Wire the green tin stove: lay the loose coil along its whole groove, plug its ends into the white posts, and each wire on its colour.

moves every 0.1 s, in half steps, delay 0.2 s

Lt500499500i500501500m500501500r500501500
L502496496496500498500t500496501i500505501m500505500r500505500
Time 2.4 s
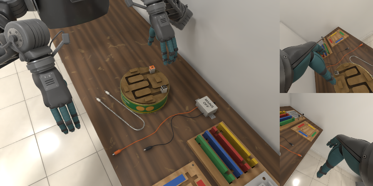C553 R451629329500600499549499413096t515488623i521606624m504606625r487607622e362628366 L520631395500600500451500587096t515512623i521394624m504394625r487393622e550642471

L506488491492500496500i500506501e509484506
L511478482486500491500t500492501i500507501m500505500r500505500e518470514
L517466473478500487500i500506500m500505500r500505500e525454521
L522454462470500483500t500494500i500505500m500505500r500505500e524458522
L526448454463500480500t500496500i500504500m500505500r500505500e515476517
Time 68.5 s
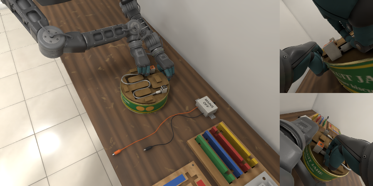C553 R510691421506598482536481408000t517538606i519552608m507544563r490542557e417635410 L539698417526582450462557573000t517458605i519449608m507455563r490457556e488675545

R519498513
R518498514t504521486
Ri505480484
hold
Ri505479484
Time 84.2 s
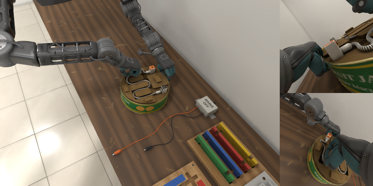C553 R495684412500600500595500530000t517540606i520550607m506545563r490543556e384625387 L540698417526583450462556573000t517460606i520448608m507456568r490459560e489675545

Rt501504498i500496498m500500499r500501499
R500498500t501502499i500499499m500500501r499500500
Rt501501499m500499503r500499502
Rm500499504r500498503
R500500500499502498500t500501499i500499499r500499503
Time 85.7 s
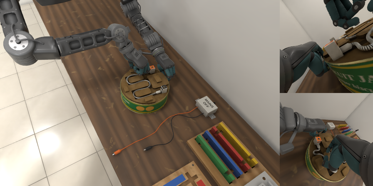C553 R504684419496600504580506441005t517532606i518561608m506544574r490541566e401630396 L540698417526583450462556573000t517460606i520448608m507456568r490459560e489675545

R515510517501572504500
R511514512501554504500
R505522506500530503500
R502526503500512500500
R500526500
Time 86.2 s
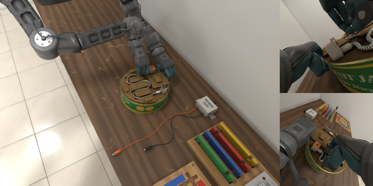C553 R507686423496600508539509408004t517533606i518561608m506544574r490541566e413634406 L540698417526583450462556574000t517460606i520448608m507456568r490459560e489675545

R500520500500500500500
R500510500
R500504500
R499502498
hold
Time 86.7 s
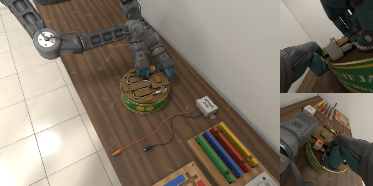C553 R507691423497600508536509407004t517533606i518561608m506544574r490541566e414636409 L540698417526583450462556574000t517460606i520448608m507456568r490459560e489675545

hold
R498500501508500504500
R498500504515500507500
R496502508515500507500
R495502514511500504500i500499500
R493504518505500504500
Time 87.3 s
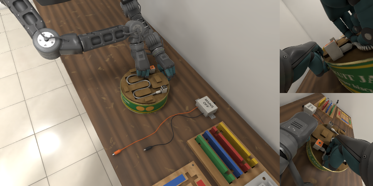C553 R507691423494599514536515408004t517533606i518562608m506544574r490541566e414636409 L540698417526583450463557573000t517460606i520448608m507456568r490459560e489675545

R493504520
R492504523
R493504525i500498500
R498504524
R499504523e508498504
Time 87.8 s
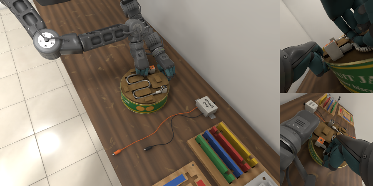C553 R506690427492598517535519408005t517534606i518562608m506544574r490541566e414637409 L540698417526582450463557573000t517460606i520449607m507456568r490459560e489675545

R502504523
R506504525i500497500
R507506522i500496500
R505506521i501494499 Lt501492496i501507496m500500501
Lt503486492i503512492m500500499r500500499
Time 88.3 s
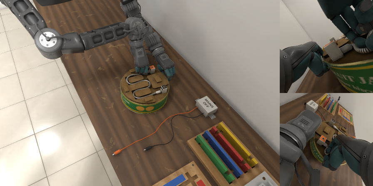C553 R506690429492598517534518408006t517533606i517564608m506544574r490541566e416637410 L540698417526582450462557573000t517460606i520449607m507456568r490459560e489675545

R506506518503496500500i501493499 Lt503483490i503515489m500500498r500499498
Lm500500497r500499497
Ri501492499 Lm500500497
Lr500499498
R502502513i501492498 Lm500499498
R500498507i501492498
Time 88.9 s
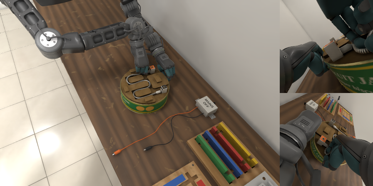C553 R506690429492598517534518408005t517533606i518563609m506544574r490541566e416637410 L540698417526582450462557573000t517459606i520449607m507456565r490458557e489675545

R500488503i501491497
R498478501 Lr500500499
R501474502i501494497
R499478498i500502500
R498486497i499505501
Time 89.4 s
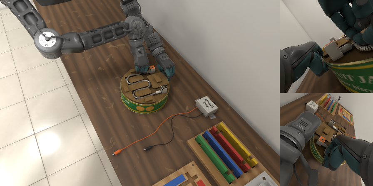C553 R505688429492598518535520408001t517534606i519556607m506544574r490541566e415637409 L540698417526583450462556573000t517459606i520449607m507455563r490457556e489675545

R499494498i499506502
Lt503486491i503513491m500499498r500499499
Lt502491494i502509494m500499497r500499498
Rt500494500i499506500 Lt501496497i501504497
R498498507492500496500t499484501i498517500 Lt501500499i501500500
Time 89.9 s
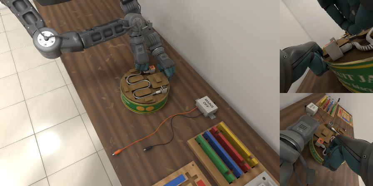C553 R505685429492598518536519409004t517534606i518560608m506544575r490541566e415635408 L540698417526583450462556573000t517459606i519449607m507455563r490457555e489675545

R495496514482500493500t498483502i498517501 Lt501500499m500501503r500501502
R491496519477500489500 Lm500502505r500501504
R491496519476500491500t499494501 Lm500502505r500502505
R492498513482500493500 Lm500501504r500501504
R496498508490500497500 Li500501499
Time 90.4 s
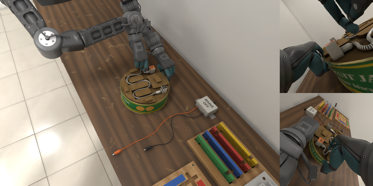C553 R505684431496600508536509407029t516517608i516578609m506544575r490541566e415636409 L540698418526583450462556573000t517460606i520448608m507455563r490457556e489675545

Lm500500502
Lr500500501
hold
R500500500
hold
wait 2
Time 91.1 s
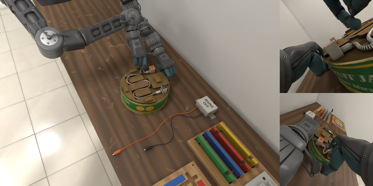C553 R504684432499600499536500407032t516514608i516579609m506544575r490541566e416636409 L540698417526583450462556573000t517460605i520449607m507456568r490458560e489675545

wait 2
R498496494500498500500
R495492486500496500500
R492486479501484502500e483484473
R490484473502470506500e473476460
R489486471504452509500e463472453 Li500502499
R487490475506438511500e450474450
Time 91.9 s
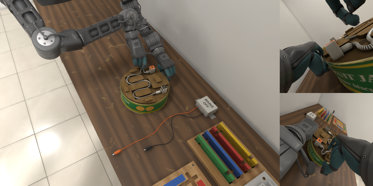C553 R503682430498600500543501410032t516514608i516579609m506544575r490541566e414634407 L540698418526583450462556573000t517460605i520448607m507456568r490458560e489675545

R486490478506430511500e450472452
R486490478507428512500e451472457
R486490478507426512500e458472464
R486490478507426512500
R486492481507426512500
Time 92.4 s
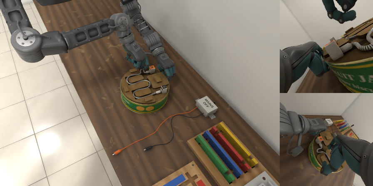C553 R499679424487599500584511447032t516514608i516579609m506544575r490541566e404627396 L540698417526582450462557573000t517460605i520449607m507456568r490458560e489675545

R486492481507428512500
R486492481507430512500
R487492482508434511500 Lt500498499
R491494484506448508500
R493496490504466505500
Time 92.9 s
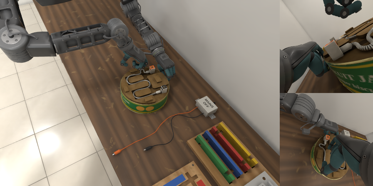C553 R495677419478597495597523508032t516514608i516579609m506544575r490541566e397622390 L540698417526583450462557573000t517460605i520449607m507456568r490458560e489675545

R495498496500482503500 Lt501498500
hold
hold
Ri500501500
Rt514507503i500507502m500500505r500499501
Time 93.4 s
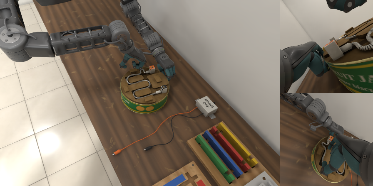C553 R494676417476597492592526529032t516514608i516579609m506544575r490541566e397621390 L540698417526583450462556573000t517460606i520449607m507456568r490458560e489675545

Rt539526501i501530506m498508529r500500518
Rt551547490i504547500m497551550r497523546
Rt540562474i508549489m498595531r494574547 Li500501499
Rt508563466i508530487m500595499r493600513 Lt500499499
Rt491545471i507514490r496579485
Rt486524485i504507493m501518487r499528487
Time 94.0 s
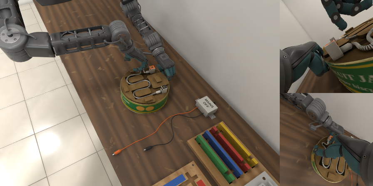C553 R494676417476597492592526529040t573568595i521632607m503614626r485586621e397621390 L540698417526583450462556573000t517460606i520449607m507456568r490458560e489675545

Rt491506499i503500500m500503497r500503497
Rt493494511i503493507m500458514r501476514
Rt488485517i502478517m501410493r505424508
R502500499t479481516i501474518m501407456r507403469
Rt479485509m500444442r506429444
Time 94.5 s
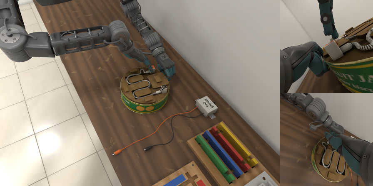C553 R494676417476597492592526529021t558600579i528638602m504633618r483632608e397621390 L540698417526583450462556573000t517460606i520448607m507456568r490458560e489675545

Rt486492504i500490505r502476448
Rt493495501i500495502
Rt498498499m500500493r500502493
Rt499498500m500501495r500501497
R499508498r500500499
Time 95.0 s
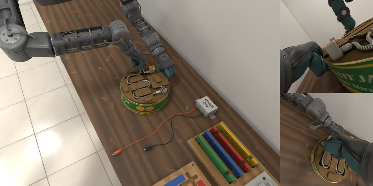C553 R494676417476597492592526529000t534580595i529612620m505539569r490537561e397621390 L540698417526583450462556574000t517460605i520448607m507456568r490458560e489675545

R499516498
R497526500e498504501
R499530498500500497500
R499526498
R499522498 Lt501498499
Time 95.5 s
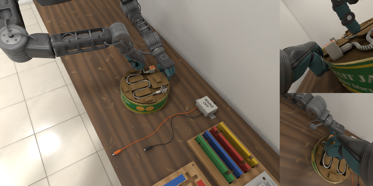C553 R494679417476597492592526529000t533578595i529610621m505540564r490538559e397622390 L540698417526583450462556574000t517460605i520448607m507456568r490458560e489675545

R500514503 Li500502499
R499510506
R498504511
R501502514
R502500513 Lt501496498i501504498m500500501
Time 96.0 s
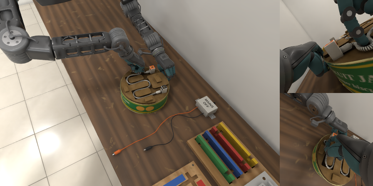C553 R494684417477597492593524529000t533578595i529610621m505540564r490538559e396624391 L540698417526583450462556573000t517460605i519449607m507456568r490458560e489675545

R504500512 Lt501492496i501508496m499500500
R502500509 Lt501491496m500499498r500500498
Ri502501500 Lt502490495i501510494m500500497r500499497
R495502504 Lt502489494i499510494m500500497
L487502499500502500500t503487492i500511492m500500497r500499498
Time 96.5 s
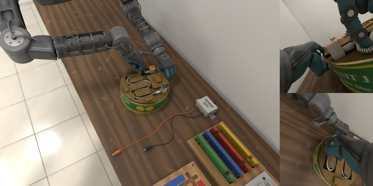C553 R495684420477597492593524529000t533578595i527609621m505540564r490538559e397624391 L541697418526582450462557573000t517459605i523450607m506456567r490458559e489675545

Lt504486491i503513490m500499498
Ri503500500 Lt504484490i503515489m500499498r500500499
Lt503489493i502511492m500499497r500499498
R501502504 Lt502494496i501506495
R503502508 Lt502499499i501501499m500499497r500499498
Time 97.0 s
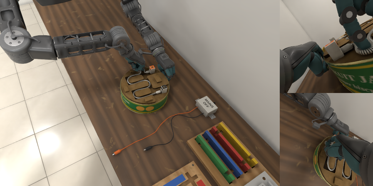C553 R494684420477597492593524528000t533578595i528609622m505540564r490538559e397624391 L540697417526583450463556574000t516459605i519450607m507455563r490457557e489675545

R504502509 Lt501501499i499500499m500500501r499500500
R504502512i503503499 Li498499500m500501504r500501502
R507502512 Lm500502505r500502504
R509502513i505504498 Lm500501505r500502504
Ri505506497 Lr500501503
